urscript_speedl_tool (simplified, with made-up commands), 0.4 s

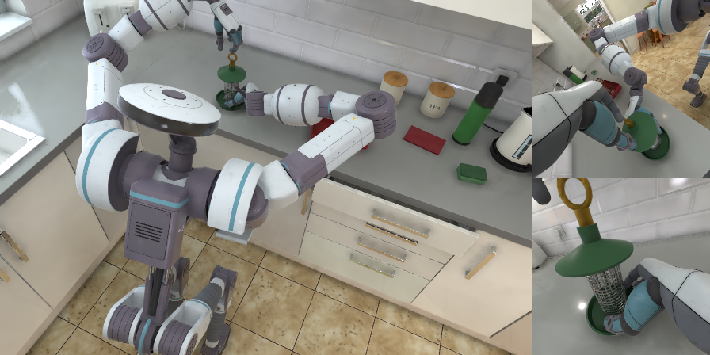R -72 1025 1287, -61 71 36, 48 -4 88, 41, tips 33 17 153, 27 102 155, 9 54 91. L -96 798 1313, 3 100 4, -79 0 61, 24, tips 28 -20 158, 25 -76 146, 9 -55 91. Camera 1958, 5 76 64, 100 -6 0

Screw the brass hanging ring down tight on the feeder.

right: speedl(in_tool([-0.002, 0.001, -0.007, 0.00, 0.00, 0.00]), a=5)
right: rq_move(160)
right: set_thumb([0.000, 0.000, 0.000])
right: set_index([0.000, 0.000, 0.000])
right: set_middle([0.000, 0.000, 0.000])
left: speedl(in_tool([0.000, -0.008, -0.001, 0.00, 0.00, -0.87]), a=5)
left: rq_move(162)
left: set_thumb([0.006, -0.035, 0.001])
left: set_index([0.005, 0.007, 0.004])
left: set_middle([0.000, 0.000, 0.003])
